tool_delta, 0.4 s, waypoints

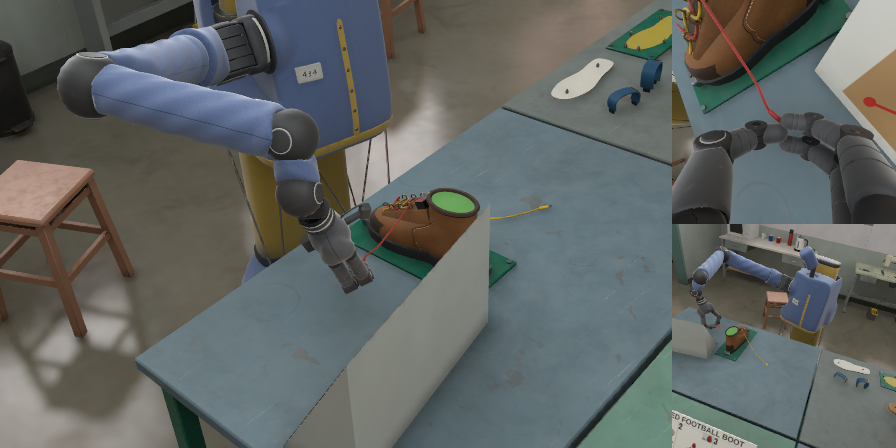R -55 1047 1275, 29 90 32, 26 24 -93, 0, tips 0 -7 158, 15 5 160, -15 6 160. Base. Camera 1911, -5 59 80, 100 9 0

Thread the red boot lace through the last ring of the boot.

R431543506499491492500t500502499i500499499m500498499 B500500500
